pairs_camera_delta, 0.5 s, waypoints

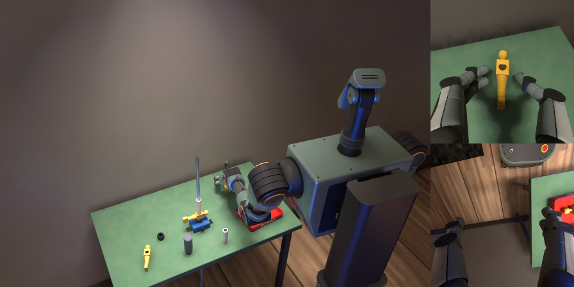R 465 188 1805, 0 78 62, -95 20 -25, 126, tips 0 -75 146, 12 74 147, -12 74 147. L 51 181 1988, -10 17 98, 99 -9 11, 44, tips 0 31 145, 12 -30 147, -12 -30 146. Base. Camera 1422, 0 -78 -62

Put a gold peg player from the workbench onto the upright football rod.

R: position x=+0 y=+0 z=+0 | L: position x=-3 y=+5 z=+29 grip=-18 thumb thumb_x=+0 thumb_y=-10 thumb_z=+0 index index_x=+0 index_y=+9 index_z=-1 middle middle_x=+0 middle_y=+9 middle_z=+0 | base forward=+0 left=+0 turn_left=+0.0
